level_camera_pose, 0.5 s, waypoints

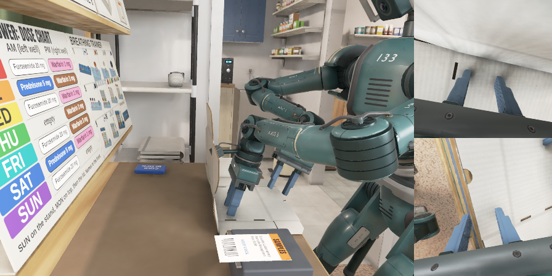R 223 362 869, -41 90 -16, -90 -42 -6, 40. L 71 362 738, -27 96 -2, -6 0 100, 40. Base. Camera 387, 1 24 97, 100 -3 0
R556591467459590484410458494040 L518590434473596498494500600040 B500500500

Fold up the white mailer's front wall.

R552588466460590484409459495040 L518595434474597499495500600040
